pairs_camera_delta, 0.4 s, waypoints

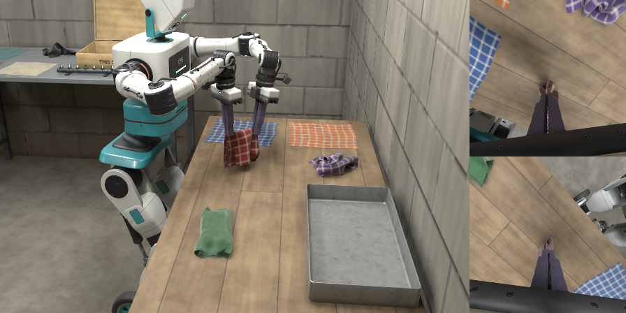R -19 -85 1951, 7 90 44, -52 -34 78, 3. L 77 -92 2014, -16 94 30, 53 34 -78, 4. Base. Camera 876, 0 -91 -41

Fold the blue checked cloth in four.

R: position x=-2 y=+11 z=-25 rotation rx=-0.7 ry=-13.5 rz=-4.5 grip=-2 | L: position x=-17 y=+0 z=-3 rotation rx=-0.7 ry=-12.9 rz=-3.7 grip=+2 | base forward=+0 left=+0 turn_left=+0.0
